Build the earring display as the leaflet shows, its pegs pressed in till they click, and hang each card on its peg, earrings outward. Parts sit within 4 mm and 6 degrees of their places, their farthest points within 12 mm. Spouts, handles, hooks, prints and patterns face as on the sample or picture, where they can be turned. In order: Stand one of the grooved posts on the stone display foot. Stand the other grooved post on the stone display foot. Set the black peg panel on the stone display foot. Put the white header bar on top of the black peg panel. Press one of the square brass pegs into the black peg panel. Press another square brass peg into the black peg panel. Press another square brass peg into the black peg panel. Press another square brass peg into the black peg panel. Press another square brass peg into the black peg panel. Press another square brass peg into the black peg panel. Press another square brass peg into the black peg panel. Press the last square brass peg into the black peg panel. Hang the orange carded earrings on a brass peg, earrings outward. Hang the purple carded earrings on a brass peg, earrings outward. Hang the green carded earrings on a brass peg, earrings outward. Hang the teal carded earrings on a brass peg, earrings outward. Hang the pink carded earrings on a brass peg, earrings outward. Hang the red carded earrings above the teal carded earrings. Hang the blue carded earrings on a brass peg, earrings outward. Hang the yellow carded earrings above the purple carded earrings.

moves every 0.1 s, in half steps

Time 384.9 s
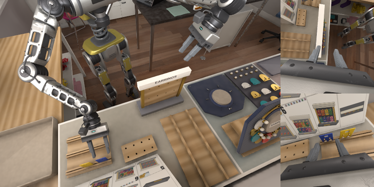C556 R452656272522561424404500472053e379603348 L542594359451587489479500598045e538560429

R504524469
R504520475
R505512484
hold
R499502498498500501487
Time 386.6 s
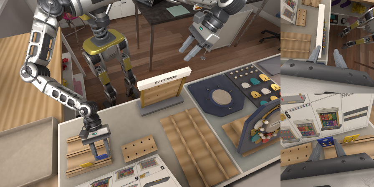C556 R455653269524561424405500470042e381603346 L542594359451587489479500598045e538560429

R546472575509488497500e490488495
R547482598514486497500
R541492611515486499500
R537498616515486499500
R533500618515486499500
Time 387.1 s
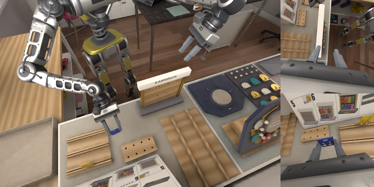C556 R468648298534569436409507458042e379602347 L542594359451587489479500598045e538560429

R533502618515488501500
R535504617514492504500e521518506
R540508615515492506500e535524505
R545508611515494506500e552532510
R551508608515498508500e566536514
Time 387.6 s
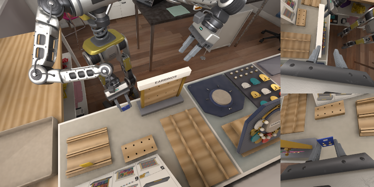C556 R478650329535578449412509453042e385608349 L542594359451587489479500598045e538560429

R559508602513500508500e584536518
R570508595514500510500e598534522
R577508586515502512500e613528528
R585506577515506512500e621518534
R595502565512508511500
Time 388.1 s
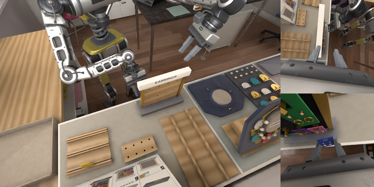C556 R499651352526587458410506457042e413616356 L542594359451587489479500598045e538560429

R601498551510510511500
R603494537508510510500
R597490525503510508500
R576490513501508504500
R551494506501506502500
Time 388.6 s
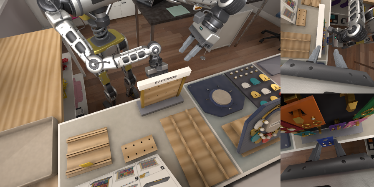C556 R521650359516591460407501464042e443611368 L542594359451587489479500598045e538560429

R523496501
hold
hold
hold
R500502500
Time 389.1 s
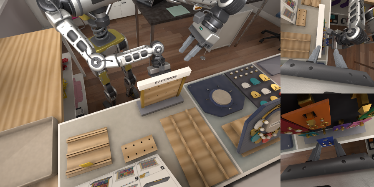C556 R524649359515591460406500466042e446609369 L542594359451587489479500598045e538560429

hold
hold
R500502500
hold
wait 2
R503498495
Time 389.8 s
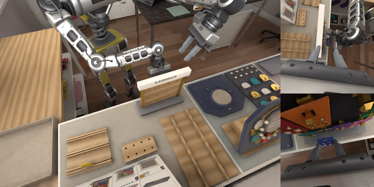C556 R524650359515591460406500465042e445609369 L542594359451587489479500598045e538560429

R503498489498502501500
R505498484
R504498482
R506498481
R505502484
